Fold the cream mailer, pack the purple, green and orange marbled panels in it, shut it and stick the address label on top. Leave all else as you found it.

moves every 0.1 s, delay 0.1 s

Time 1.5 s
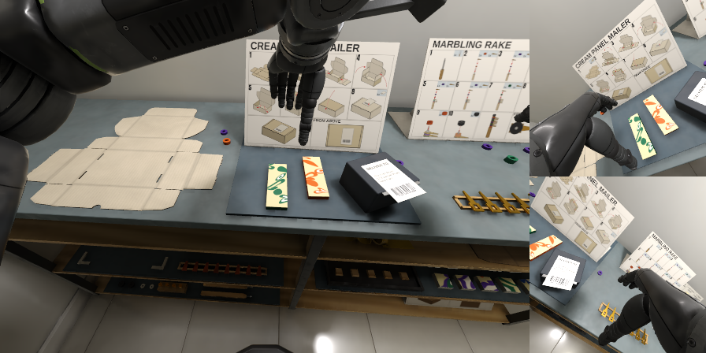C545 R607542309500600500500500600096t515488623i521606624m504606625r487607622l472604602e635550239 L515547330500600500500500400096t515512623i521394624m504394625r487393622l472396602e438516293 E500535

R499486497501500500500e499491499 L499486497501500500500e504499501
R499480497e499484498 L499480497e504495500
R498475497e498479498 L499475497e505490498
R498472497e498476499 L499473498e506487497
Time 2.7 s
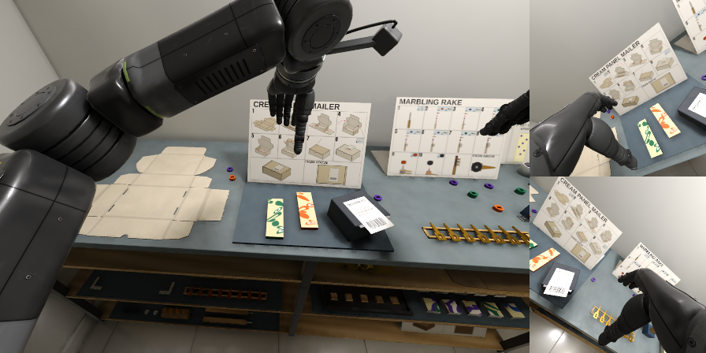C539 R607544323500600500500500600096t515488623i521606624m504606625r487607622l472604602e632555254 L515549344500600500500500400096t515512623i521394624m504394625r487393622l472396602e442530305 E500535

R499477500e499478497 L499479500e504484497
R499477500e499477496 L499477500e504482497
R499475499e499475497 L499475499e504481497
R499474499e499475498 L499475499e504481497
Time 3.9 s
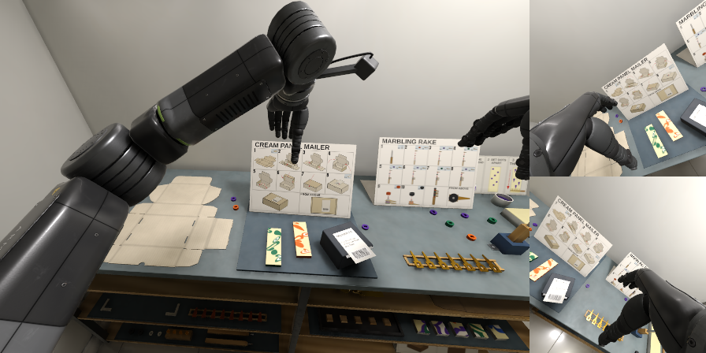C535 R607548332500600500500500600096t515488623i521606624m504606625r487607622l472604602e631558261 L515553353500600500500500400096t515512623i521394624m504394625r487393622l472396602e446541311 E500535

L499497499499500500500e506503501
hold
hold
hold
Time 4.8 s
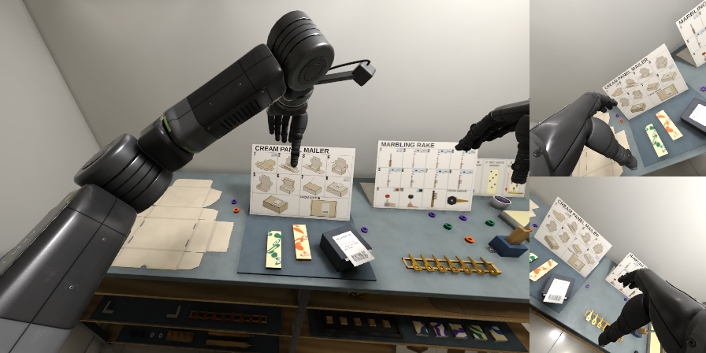C535 R607550332499600500500500600096t515488623i521606624m504606625r487607622l472604602e631557260 L515555353499600500500500400096t515512623i521394624m504394625r487393622l472396602e447544311 E500535

B503539496
B504548495
B506556494
B507563493
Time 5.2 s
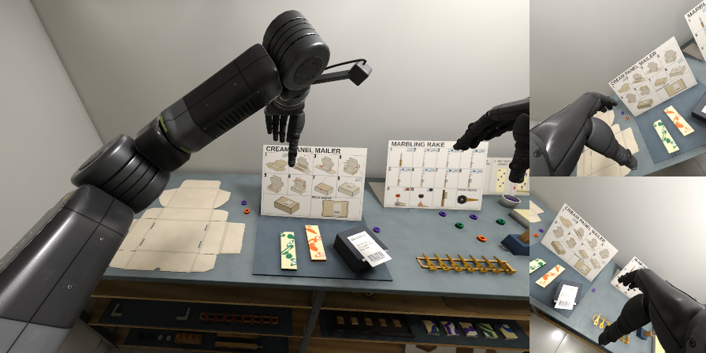C535 R606550332500600500500500600096t515488623i521606624m504606625r487607622l472604602e633557261 L514554353500600500500500400096t515512623i521394624m504394625r487393622l472396602e448544311 E500535

B507567492
B507569492
B507572492
B507570493
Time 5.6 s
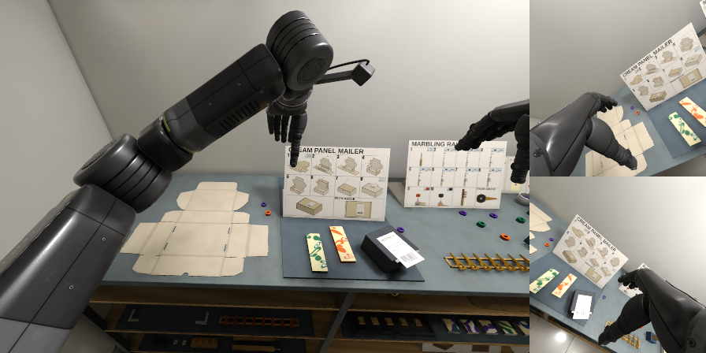C535 R607550332500600500500500600096t515488623i521606624m504606625r487607622l472604602e634557260 L515555353500600500500500400096t515512623i521394624m504394625r487393622l472396602e450544311 E500535

B507567493
B506563493
B505556494
B505549495
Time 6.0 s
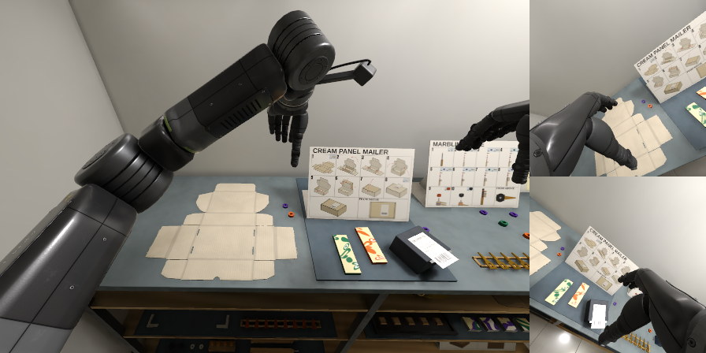C535 R607549332500600500500500600096t515488623i521606624m504606625r487607622l472604602e632557260 L515554353500600500500500400096t515512623i521394624m504394625r487393622l472396602e449544311 E500535

B504539496
B503530496
B502519498
hold
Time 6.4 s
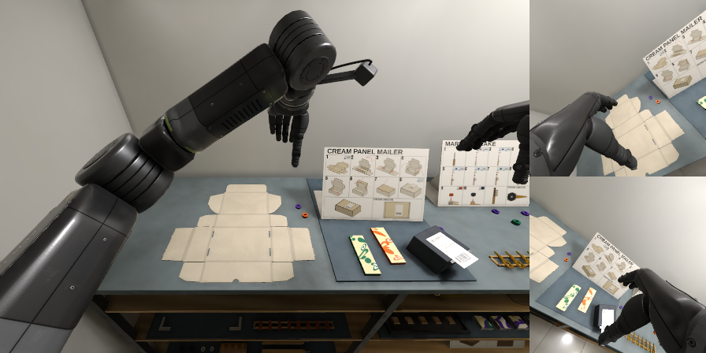C535 R608549332500600500500500600096t515488623i521606624m504606625r487607622l472604602e634557259 L516554353500600500500500400096t515512623i521394624m504394625r487393622l472396602e450544311 E500535

hold
hold
hold
hold
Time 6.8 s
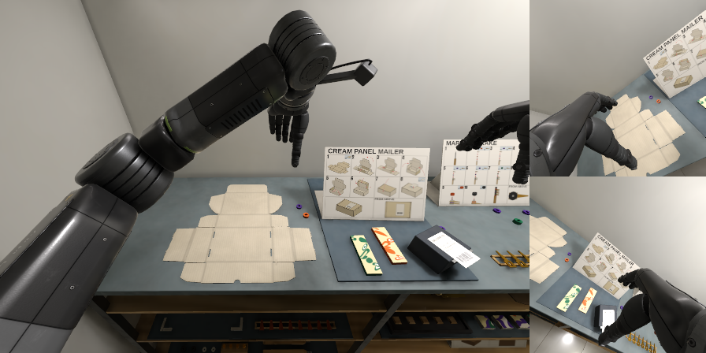C535 R607550332499600500500500600096t515488623i521606624m504606625r487607622l472604602e631557259 L515554353499600500500500400096t515512623i521394624m504394625r487393622l472396602e447544311 E500535

hold
R496498499 L496499499t501500500i500499500
Lt520488503i501493497m500496500r500499500
Lt550458495i502483492m500486497r499491497l499498499
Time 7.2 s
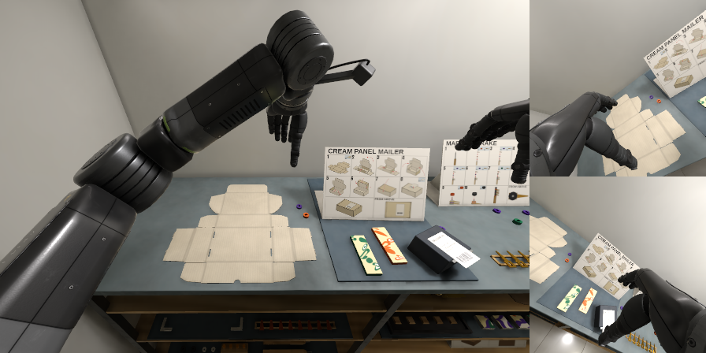C535 R607550332500600500500500600096t515488623i521606624m504606625r487607622l472604602e632557260 L515554353500600500500500400096t516512623i521394624m504394625r487393622l472396602e448544311 E500535

Lt558429477i504469479m500466488r498484494l495492495
Lt533412458i505471478m500466485r496471483l491486489
Lt493423456m500472483l491486486
Lr498486489l494491490
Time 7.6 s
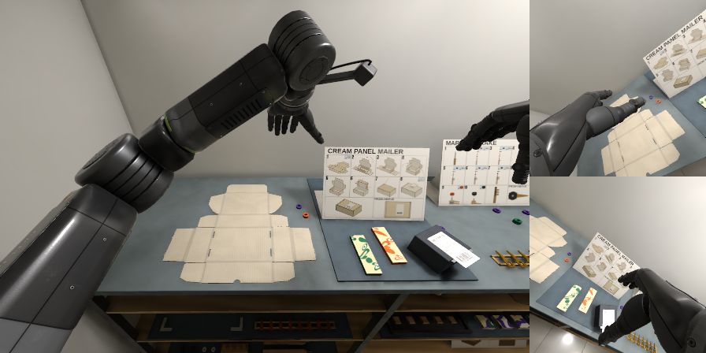C535 R607550332499600500500500600096t515488623i521606624m504606625r487607622l472604602e631557260 L515554353499600500500500400052t580429593i525365607m504358613r484369610l465385595e447544311 E500535

Lt483482490i500496495m501494494r499495495l497496495
Lt494499501i496509508m500509507r499500500
Lt496515510i491538522m499552521r500522513l499508505
Lt488529513i491569523m500593499r504573512l505544514
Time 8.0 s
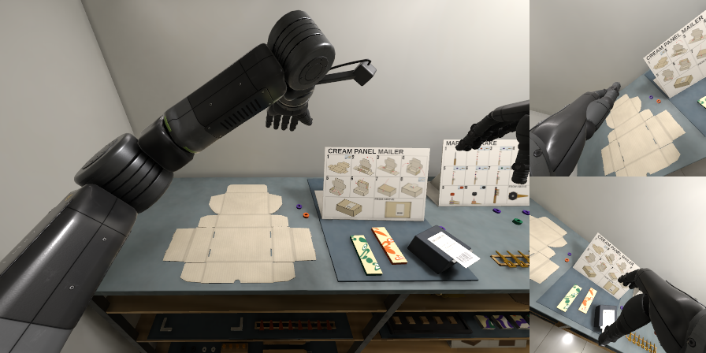C535 R607550332500600500500500600096t515488623i521606624m504606625r487607622l472604602e631557260 L515554353500600500500500400023t558400578i524368609m504356613r483362604l461382591e447544311 E500535

Lt477540506i496571512m502591464r507593476l514574493
Lt469540496i500551499m503550449r506568449l514565465
Lm502514467r503526453l518530457
Lt487515496i500508498m501501489
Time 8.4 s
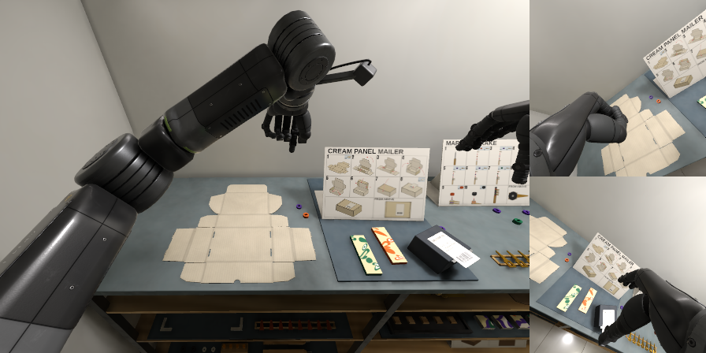C535 R607550332500600500500500600096t515488623i521606624m504606625r487607622l472604602e631557260 L515555353500600500500500400000t531444586i517449625m506456582r490459577l476459575e447544311 E500535

Lt494505496m500500496l501501493
Rt501500500i500501500 Lt495503497r500500499l500500498
Rt520512503i501507497m500504500r500501500 Lt498502499
Rt550542495i502517492m500514497r499509497l499502499 Lt498502499
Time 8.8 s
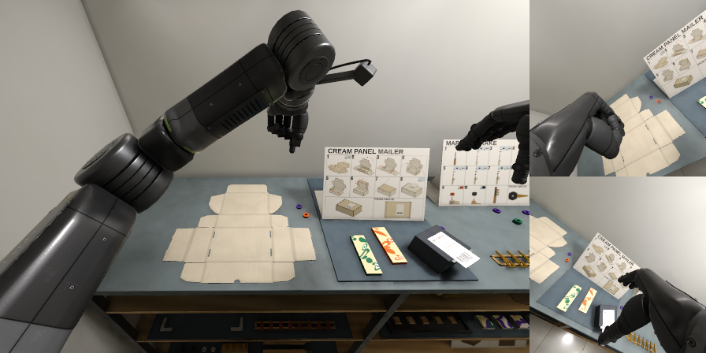C535 R607550332500600500500500600096t516488623i521606624m504606625r487607622l472604602e631557260 L515554353500600500500500400000t524455583i517451625m506456575r490460566l478461561e447544311 E500535

Rt558571477i504531479m500534488r498516493l495508495 Lt499501498
Rt533588458i504529478m500534485r496529483l491514489 Lt498500497
Rt493577456m501527483l491514486
Ri502509491m501514488r497519484l494509490
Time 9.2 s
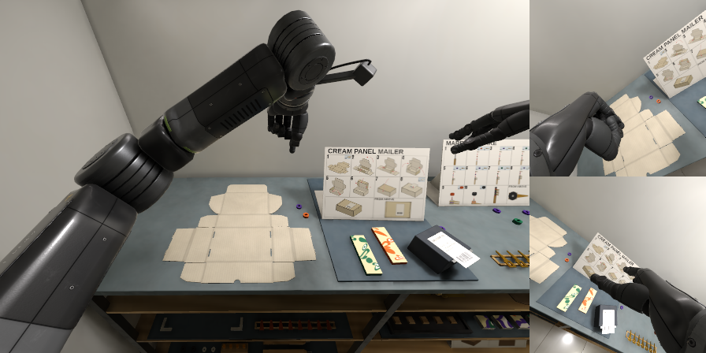C535 R607550332500600500500500600052t580571593i525635607m504642613r484631610l465615595e631557260 L515554353500600500500500400000t522456581i517452625m506456575r490460566l478461560e447544311 E500535

Rt483518490l497504495
Rt496500501i497491508m499492507r499503497
Rt496486510i491461523m499447522r500479515l499492505
Rt488472513i491430523m500406502r504426517l505456514
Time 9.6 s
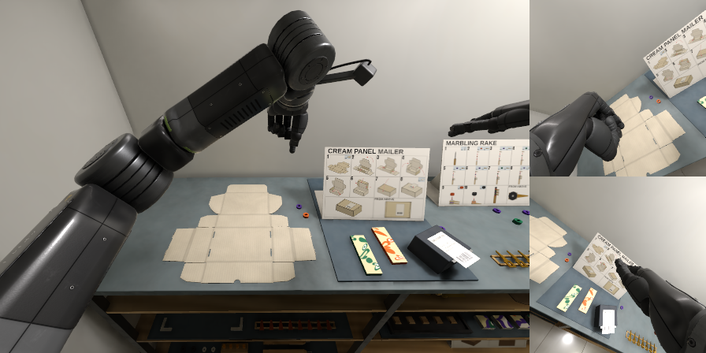C535 R607550332500600500500500600024t559600578i524632609m504645610r482642600l461618591e631557260 L515554353500600500500500400000t521456580i517452625m506456575r490460566l478461560e447544311 E500535

Rt476460507i496429512m502411465r507403481l514426493
Rt469459495i500451499m503449450r507427453l514435465
Rt477470492l518470457
Rt488485495i500496499
